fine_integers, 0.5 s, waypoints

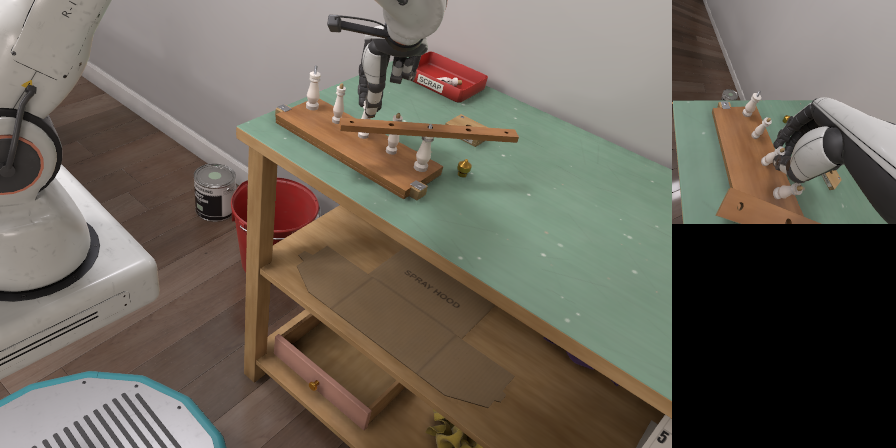R 701 -5 914, 3 5 -100, 70 71 6, 4, tips 21 52 176, 34 83 178, 9 73 177, -14 61 80, -31 59 72. Camera -98 -655 1462, 58 50 -64, 72 -69 11
70073,-464,91409,11869,28957,934,439,2058,5242,17564,3366,8279,17769,888,7344,17664,-1417,6086,7960,-3112,5919,7244

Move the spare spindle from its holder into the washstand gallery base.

70120,-471,91522,11866,28963,919,1043,2042,4863,17599,3390,8539,17821,890,7657,17678,-1437,6127,7924,-3055,5915,7249
